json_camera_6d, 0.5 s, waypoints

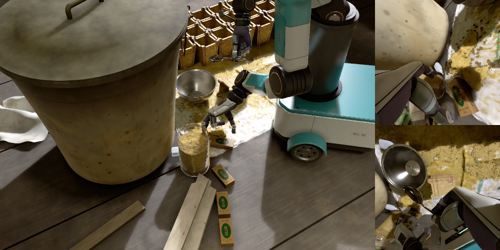R 192 -273 1597, -22 88 -41, 20 45 87, 0, tips 15 41 121, 23 54 121, 6 55 122, -8 29 64, -17 31 56. L 121 22 1514, 3 95 31, 100 -2 -4, 93, tips 15 10 122, 24 -103 119, 6 -105 123, -9 -31 78, -19 -32 71. Camera 1204, -4 -69 -72
{"right": {"position": [0.192, -0.273, 1.597], "rotation": [-0.954, -0.108, 0.281, 0.204, 0.455, 0.867], "gripper": 0.000, "thumb": [0.015, 0.041, 0.121], "index": [0.023, 0.054, 0.121], "middle": [0.006, 0.055, 0.122], "ring": [-0.008, 0.029, 0.064], "little": [-0.017, 0.031, 0.056]}, "left": {"position": [0.121, 0.022, 1.514], "rotation": [0.031, -0.314, 0.949, 0.999, -0.019, -0.039], "gripper": 0.093, "thumb": [0.015, 0.010, 0.122], "index": [0.024, -0.103, 0.119], "middle": [0.006, -0.105, 0.123], "ring": [-0.009, -0.031, 0.078], "little": [-0.019, -0.032, 0.071]}}

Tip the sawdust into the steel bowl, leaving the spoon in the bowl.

{"right": {"position": [0.192, -0.273, 1.597], "rotation": [-0.954, -0.109, 0.281, 0.203, 0.455, 0.867], "gripper": 0.000, "thumb": [0.017, 0.052, 0.117], "index": [0.022, 0.046, 0.118], "middle": [0.006, 0.052, 0.121], "ring": [-0.008, 0.029, 0.063], "little": [-0.017, 0.031, 0.057]}, "left": {"position": [0.135, 0.051, 1.538], "rotation": [0.200, -0.277, 0.940, 0.978, 0.119, -0.173], "gripper": 0.093, "thumb": [0.015, 0.010, 0.122], "index": [0.024, -0.104, 0.119], "middle": [0.006, -0.105, 0.123], "ring": [-0.009, -0.031, 0.078], "little": [-0.018, -0.032, 0.071]}}
